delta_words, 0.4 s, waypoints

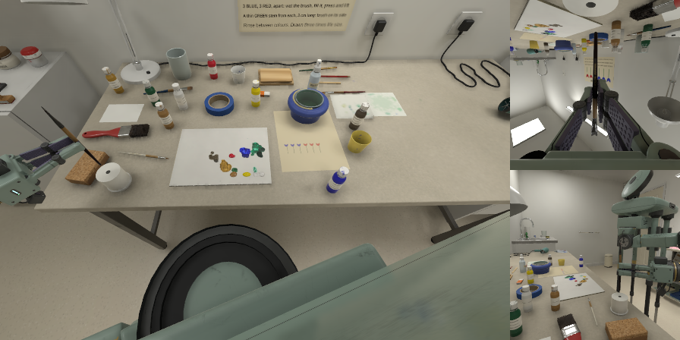R -417 359 294, 66 5 75, -75 -2 67, 8. Base. Head -20 57. Camera 534, 0 84 54, 100 0 0

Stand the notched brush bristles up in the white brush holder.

R left 4 down 18 near 2 tipaway 0 close 8 B500500500 E502496
